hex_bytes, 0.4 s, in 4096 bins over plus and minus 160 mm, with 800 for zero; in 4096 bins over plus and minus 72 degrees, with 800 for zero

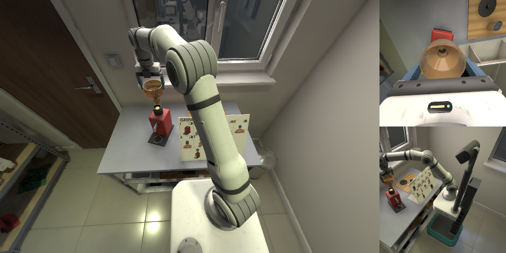R -198 404 593, 1 100 0, 100 -1 -2, 103. Base. Camera 1600, 0 78 62, 100 0 0

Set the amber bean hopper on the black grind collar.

7EB7AE9148008008001A8800800800
